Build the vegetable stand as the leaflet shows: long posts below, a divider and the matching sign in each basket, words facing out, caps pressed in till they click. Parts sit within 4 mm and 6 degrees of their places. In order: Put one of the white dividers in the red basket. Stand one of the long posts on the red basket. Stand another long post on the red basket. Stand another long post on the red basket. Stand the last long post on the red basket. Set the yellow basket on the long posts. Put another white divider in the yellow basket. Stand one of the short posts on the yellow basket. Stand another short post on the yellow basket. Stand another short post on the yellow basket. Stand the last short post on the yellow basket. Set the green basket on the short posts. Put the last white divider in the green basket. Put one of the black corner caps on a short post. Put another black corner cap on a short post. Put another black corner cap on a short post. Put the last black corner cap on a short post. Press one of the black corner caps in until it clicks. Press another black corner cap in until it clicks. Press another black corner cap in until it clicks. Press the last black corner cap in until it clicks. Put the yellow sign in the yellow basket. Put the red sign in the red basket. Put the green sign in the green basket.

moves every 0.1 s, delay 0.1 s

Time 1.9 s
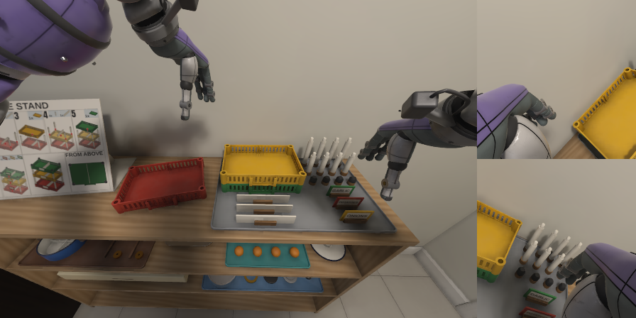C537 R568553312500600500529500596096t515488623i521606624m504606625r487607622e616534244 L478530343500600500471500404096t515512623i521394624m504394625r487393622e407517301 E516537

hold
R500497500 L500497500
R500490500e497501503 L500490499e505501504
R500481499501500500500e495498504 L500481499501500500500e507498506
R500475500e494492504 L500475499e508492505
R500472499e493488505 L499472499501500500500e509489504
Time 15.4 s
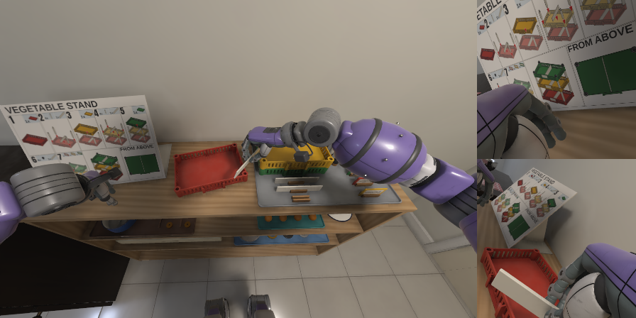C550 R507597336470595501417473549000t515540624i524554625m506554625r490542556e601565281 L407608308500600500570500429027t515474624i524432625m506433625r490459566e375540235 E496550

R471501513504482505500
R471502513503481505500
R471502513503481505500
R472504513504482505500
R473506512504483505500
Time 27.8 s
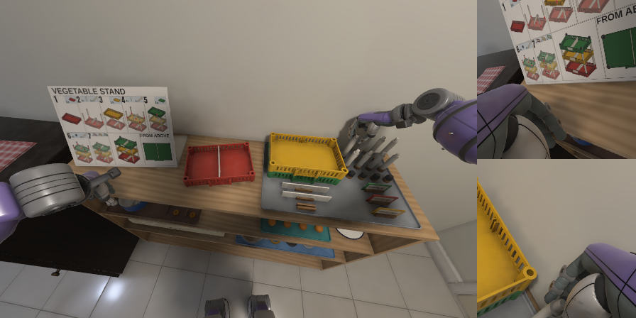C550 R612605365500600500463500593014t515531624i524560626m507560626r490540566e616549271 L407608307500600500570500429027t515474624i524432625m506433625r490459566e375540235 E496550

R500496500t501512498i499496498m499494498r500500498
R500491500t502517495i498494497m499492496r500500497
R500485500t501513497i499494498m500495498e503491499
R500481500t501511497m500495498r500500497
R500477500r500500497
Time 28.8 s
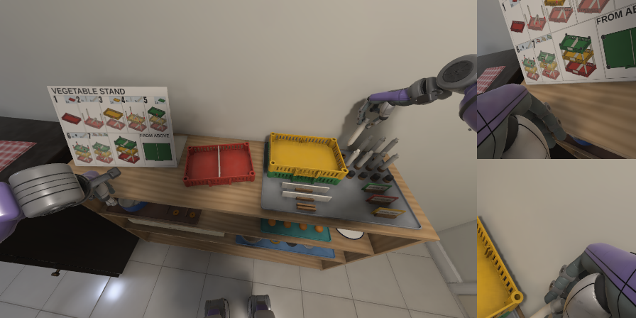C550 R607583364500600501464499593010t515534624i524560625m506558625r490541559e619541268 L407608307500600500570500429027t515474624i524432625m506433625r490459566e375540235 E496550

R454480489502501501500t500512496i498493498m500494497r500501498
R448488488503501501500t500514496i498492498m500493497
R445497487503501502500t501515495i498491497m500493496r500501499
R444501487503501502500t501516494m499492496
R446503487504500502500r500501499
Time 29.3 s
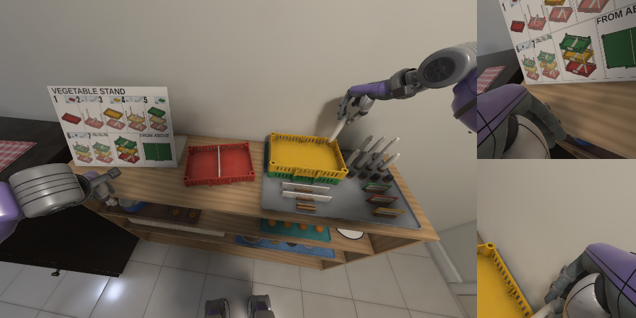C550 R580577358498600507466493594009t515534624i524560626m506558625r490542556e620540265 L407608307500600500570500429027t515474624i524432625m506433625r490459566e375540235 E496550

R444503487504500502500e496502508
R445503488503501502500
R445503490503501502500
R444504491503501502500
R445503493503501502500
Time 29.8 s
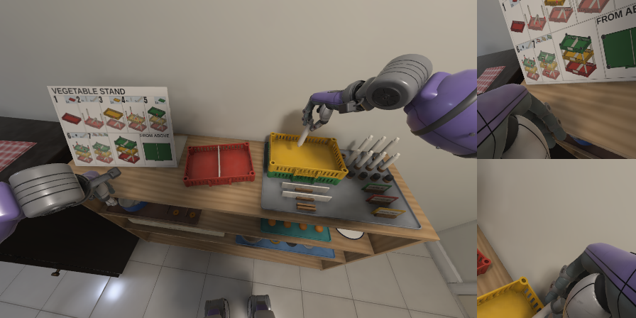C550 R548579352495599514468485593009t515535624i524560626m506557625r490543556e616544272 L407608307500600500570500429027t515474624i524432625m506433625r490459566e375540235 E496550

R445503495503501501500
R444503497503501501500
R444503499504501502500
R443503499504501502500t499513496i499492497m500494497e462517533
R444503501504501501500t499511497i499493498m500495498e459514532
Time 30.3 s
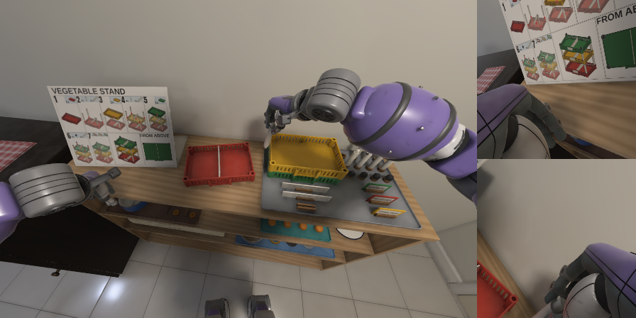C550 R521581351493598520470479593009t515535624i524560626m506558625r490543556e600554289 L407608307500600500570500429027t515474624i524432625m506433625r490459566e375540235 E496550

R445503504504501501500e455513530
R445504505504501501500t500511497i499494498e452513526
R444503507504501501500e449511524
R444502509504501501500t501513496i499493497m500494497e449508520
R444504510503501502500t500511497i499494498m500495498e448506516
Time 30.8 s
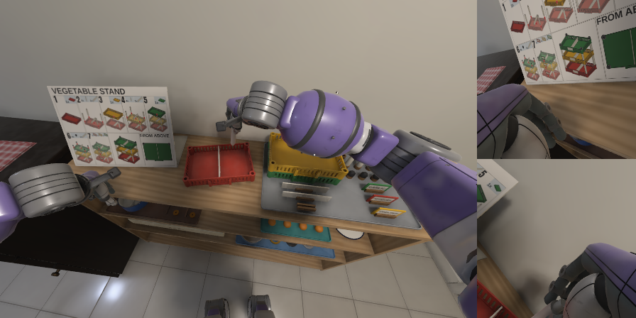C550 R491582354492596526472473592009t514534624i524559625m506558625r490543556e574560303 L407608307500600500570500429027t515474624i524432625m506433625r490459566e375540235 E496550

R445503510504501502500t501513496i498494498m500494497e449504512
R447505510504501501500t501514495i498493498m500493497e449503509
R448507510504501501500t501516494i498492497m500492496e450502505
R449510510504501502500e451502501
R454515509504501502500t501515495e457504497
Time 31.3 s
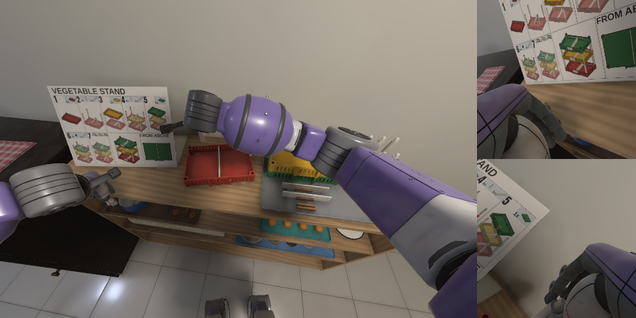C550 R460586361491594533475465590009t514535624i524559625m506558625r490543556e547561307 L407608307500600500570500429027t515474624i524432625m506433625r490459566e375540235 E496550

R463521508e464507495
R479523505502500501500e479508494
R492521502502500501500e492509495
R499512501t501513496i498493498m500493497
Rt500510497i499494498m500495498
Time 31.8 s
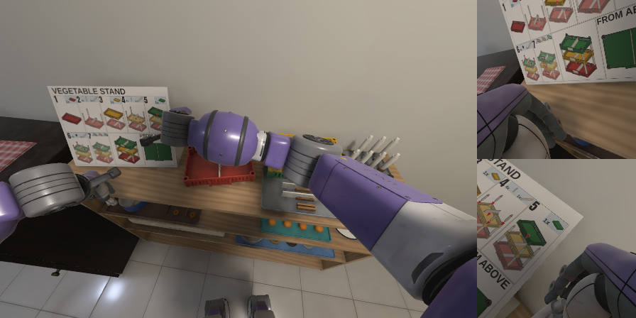C550 R452595362490593536476463590009t514534624i524559625m506558625r490543556e537565305 L407608307500600500570500429027t515474624i524432625m506433625r490459566e375540235 E496550

hold
hold
R501501500
R500503500
R498504501499501499500
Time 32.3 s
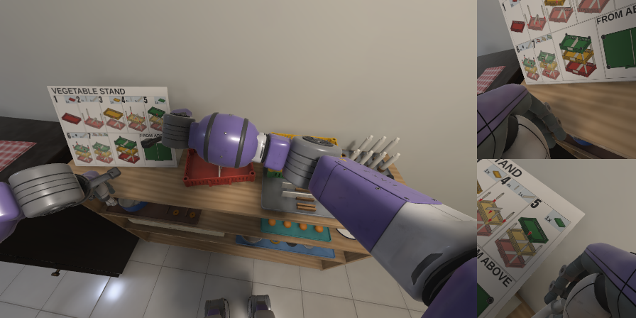C550 R452595362490593536476463590009t514534624i524559625m506558625r490543556e537565304 L407608307500600500570500429027t515474624i524432625m506433625r490459566e375540235 E496550

R498505501
R499503500
R501503500
R501502499
hold
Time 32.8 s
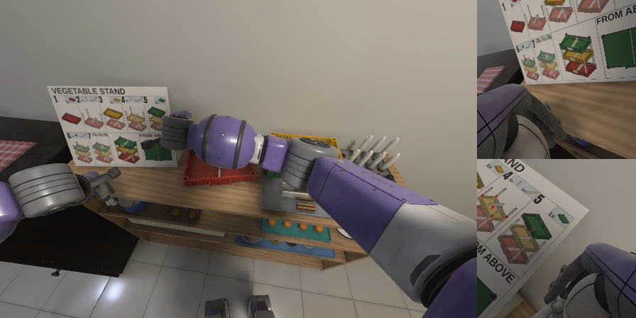C550 R452597363491593535476464590009t514534624i524559625m506558625r490543556e536566304 L407608307500600500570500429027t515474624i524432625m506433625r490459566e375540235 E496550

R500501498
R500501498
R501501498499500500500
R500500500498500499500
R499499504496500499500
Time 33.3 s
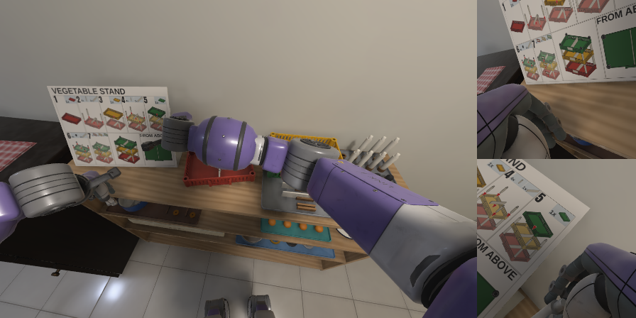C550 R452598362491594534476465591009t514534624i524559625m506558625r490543556e536566304 L407608307500600500570500429027t515474624i524432625m506433625r490459566e375540235 E496550

R498499506494500499500e494490504
R498499507493500498500e494486505
R498499507494500498500e494486505
R498499506494499499500e494487504
R498500506494500499500t501511497i498494498m500494497e494488503
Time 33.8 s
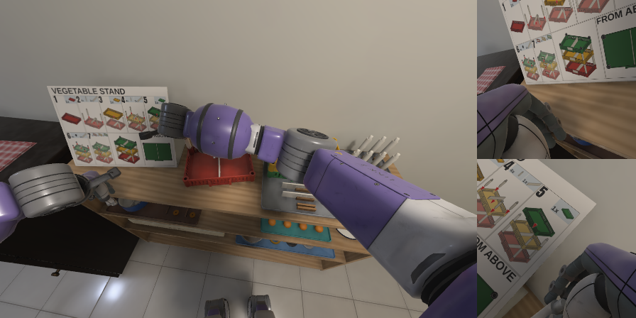C550 R451597365494597522475477594009t514534624i524559625m506558625r490543556e533560306 L407608307500600500570500429027t515474624i524432625m506433625r490459566e375540235 E496550

R499499507494500498500e492488503
R498501506494500498500e492489502
R498500506495500499500e492489502
R498500507495500499500e491489501
R499501507495500498500e490490500
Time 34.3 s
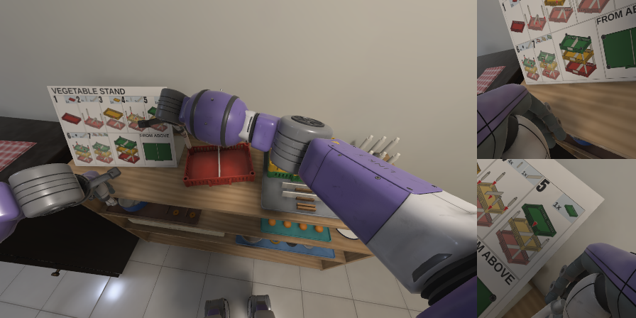C550 R450598368496599513475486596010t515534624i524559625m506558625r490543556e528554307 L407608307500600500570500429027t515474624i524432625m506433625r490459566e375540235 E496550

R498500506495500498500e489490500
R498501506495500499500e489490499
R498502506495500499500e488491498
R499502506495500499500e488492498
R499504504496500499500e489494498
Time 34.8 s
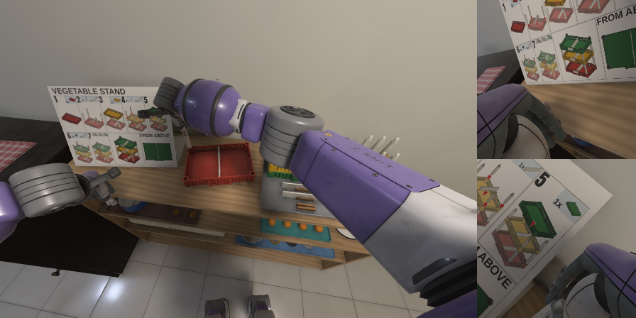C550 R449599371499600502474497597010t515534624i524559625m506558625r490543556e522549306 L407608307500600500570500429027t515474624i524432625m506433625r490459566e375540235 E496550

R499501503
hold
hold
hold
Rt501507498i499497499m500497499
R500501500t500501500i500499500m500499500
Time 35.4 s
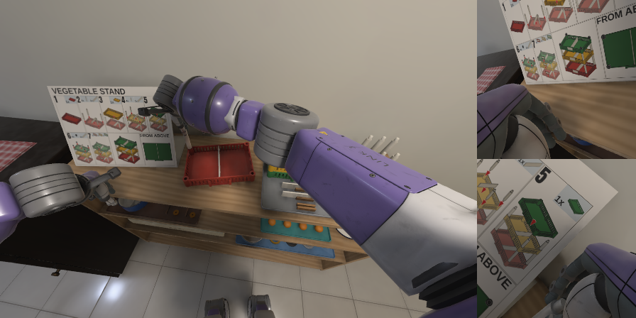C550 R449599371499600502474498597010t515534624i524559625m506558625r490543556e520548306 L407608307500600500570500429027t515474624i524432625m506433625r490459566e375540235 E496550

Rt500499500i500501500m500501500
Rt500498500i500501500m500502500
Rt500498500i500502500m500502500
Rt500498500i500503500m500503500
Rt500493500i500507500m500508500r500499503
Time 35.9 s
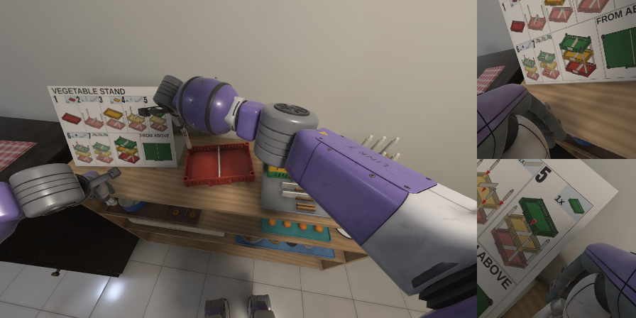C550 R449599371499600502474498597015t515531625i524562626m506560625r490543556e520548306 L407608307500600500570500429027t515474624i524432625m506433625r490459566e375540235 E496550

R500498500t500490500i500511500m500512500r500498506e501495502
R500489500r500498507e502488504
R502479500i500505500m500506500r500499506
R508474498r500500504
R516475496r500500503
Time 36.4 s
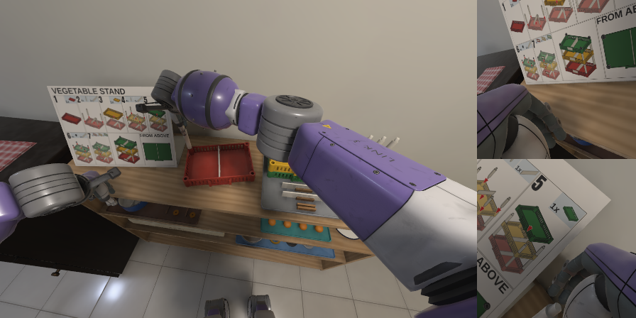C550 R450594371499600502474498597036t514521624i524573626m506572625r490540564e523543308 L407608307500600500570500429027t515474624i524432625m506433625r490459566e375540235 E496550

R531482493499499500500
R544490490
R552497487499499500500
R554499486
R555500486499499499500
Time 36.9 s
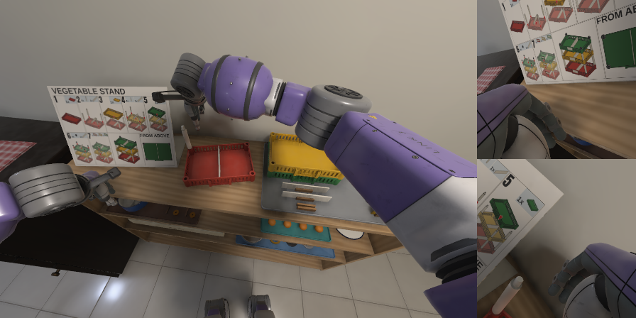C550 R473587365499600502473498596037t514521624i524573626m506573625r490540566e550545312 L407608307500600500570500429027t515474624i524432625m506433625r490459566e375540235 E496550

R553501487499498499500
R554501487
R554502487499499500500
R554501489e551498482
R554502489499499500500e550496479
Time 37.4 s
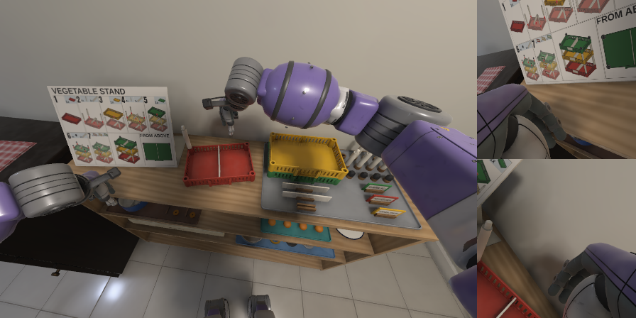C550 R498587359499600502471498596037t514521624i524573626m506573625r490540566e579546306 L407608307500600500570500429027t515474624i524432625m506433625r490459566e375540235 E496550

R553500491e547496476
R554502492499499499500e544497473
R555500494e542494471
R554501496499499500500e538493469
R555501497499499500500
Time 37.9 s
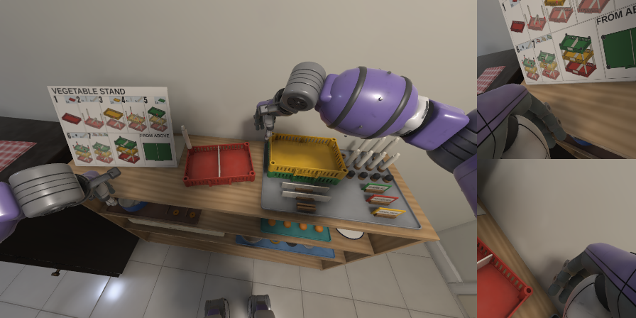C550 R530588354500600501469499595037t514521624i524573626m506573625r490540566e602544291 L407608307500600500570500429027t515474624i524432625m506433625r490459566e375540235 E496550

R554499499500499500500
R554501500500499500500
R555500502500499500500
R555501503499499499500
R555500504
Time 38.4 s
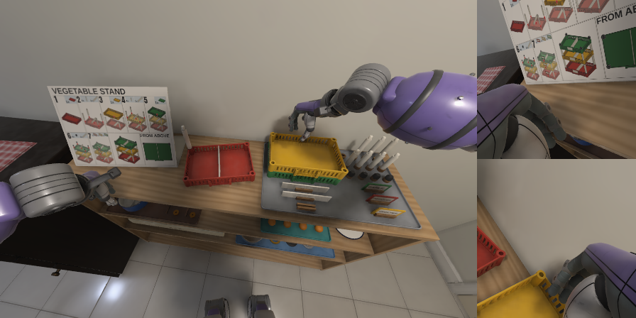C550 R555588355499600501467499595037t514521624i524573626m506573625r490540566e615540274 L407608307500600500570500429027t515474624i524432625m506433625r490459566e375540235 E496550

R555501505500499500500
R554501506500499500500
R555500508500499500500
R553500508
R553501508500499499500
